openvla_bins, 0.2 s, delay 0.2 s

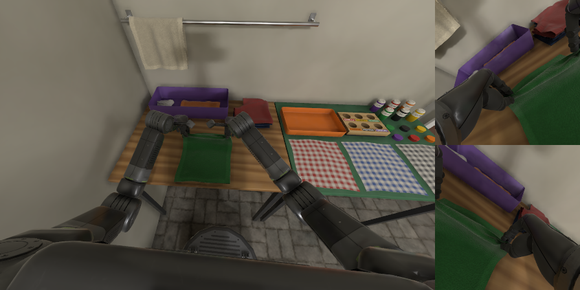R 48 -51 729, -9 54 84, 1 -84 54, 2, tips 16 35 125, 22 51 126, 6 53 126, -13 47 122, -28 49 109. L -149 -58 734, 10 55 83, -15 83 -53, 1, tips 15 -37 125, 21 -53 126, 4 -53 125, -13 -47 122, -27 -49 109. Base. Head 5 52. Camera 1417, 0 -60 -80

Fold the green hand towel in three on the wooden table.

126 130 111 137 128 128 0 128 128 128 128 128 128 128 128 128 128 128 128 128 128 128 126 131 111 137 128 128 0 128 128 128 128 128 128 128 128 128 128 128 128 128 128 128 128 128 128 128 128
